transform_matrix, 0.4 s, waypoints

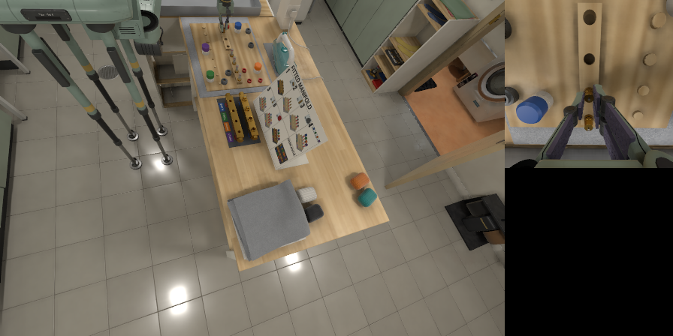R 650 232 57, 0 0 -100, -100 -1 0, 14. Base. Camera 315 -983 939, 27 31 -91, 95 -27 19
matrix: 0.011 -1.000 0.001 0.650 -1.000 -0.011 0.004 0.232 -0.004 -0.001 -1.000 0.057; gripper: 0.014
base: 0.000 0.000 0.000

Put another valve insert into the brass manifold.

matrix: 0.010 -1.000 0.001 0.649 -1.000 -0.010 0.002 0.227 -0.002 -0.001 -1.000 0.081; gripper: 0.000
